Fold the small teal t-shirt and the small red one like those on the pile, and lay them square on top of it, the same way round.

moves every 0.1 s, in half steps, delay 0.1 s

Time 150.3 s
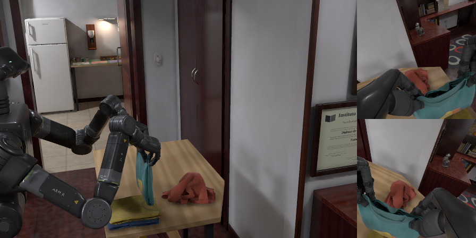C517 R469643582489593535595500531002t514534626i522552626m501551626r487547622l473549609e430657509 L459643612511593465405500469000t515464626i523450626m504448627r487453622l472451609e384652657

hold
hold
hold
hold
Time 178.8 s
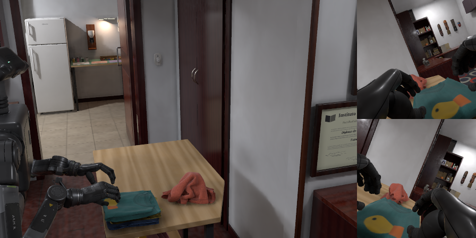C517 R434678569541579546581445521030t515524624i521569625m504569625r488570621l472571609e384676466 L426678599559579481419555478029t515475625i521431625m504431625r488431621l472429609e320678651

R553482514488502533500 L553482512496498534500
R555484515488502531500 L555482515496498534500
R539486511491502523500 L539486511497498524500
R518494504 L518492504499500512500
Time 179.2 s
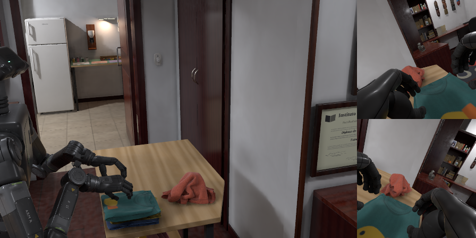C517 R444675571525589539590465524030t515524624i521569625m504569625r488570621l472571609e399675476 L436675602541589479410536476029t515475625i521431625m504431625r488431621l472429609e341678653

hold
hold
hold
hold
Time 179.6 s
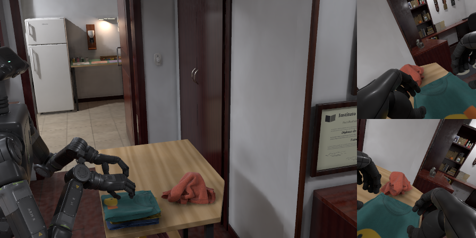C517 R444675571524589538591466524030t515524624i521569625m504569625r488570621l472571609e399675476 L436674602539590479409534476029t515475625i521431625m504431625r488431621l472429609e342678653

R509506505491490505500 L512508501503510506500
R517512508485480510500 L520514502508518515500
R525516509480476512500 L526516505512524520500
R525516509480476512500 L524516503512524520500
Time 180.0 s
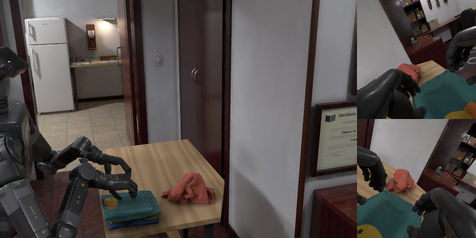C517 R446677572515594532589473537030t515524624i521569625m504569625r488570621l472571609e406672476 L439677602529593480405527488029t515475625i521431625m504431625r488431621l472429609e348674656

R521516511482476512500 L524516503512524520500
R519516510483476510500 L522516503510524517500
R521516511483476510500 L522516503510524517500
R521516509480476512500 L522516503512524520500
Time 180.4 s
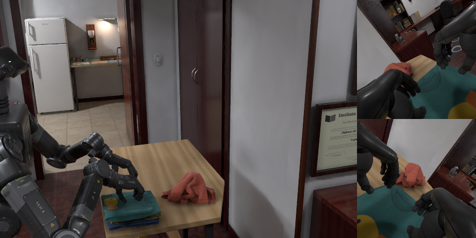C517 R451681574503598521583486555030t515524624i521569625m504569625r488570621l472571609e415666478 L443681603513598483401514506029t515475625i521431625m504431625r488431621l472429609e357669660

R519516508480476512500 L522516501512524520500
R515516508483478510500 L518516500510522517500
R511516507489484507500 L512516499507516511500
R505518505496492503500 L506516501
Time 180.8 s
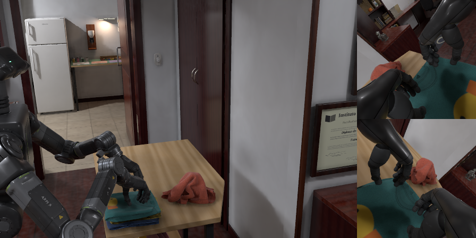C517 R454685576494599508574499567030t515524624i521569625m504569625r488570621l472571609e421662482 L446685603498599490402501522029t515475625i521431625m504431625r488431621l472429609e366665660

R500518500e500498498 L502518500
R498518500 L498518500500500500500
L498510500
R498504500 L498504500
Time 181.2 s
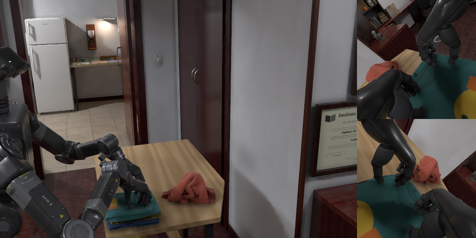C517 R454689576493599508573500568030t515524624i521569625m504569625r488570621l472571609e421662482 L447689603498599490403500523029t515475625i521431625m504431625r488431621l472429609e365665660

hold
hold
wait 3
R496496500 L496496500
hold
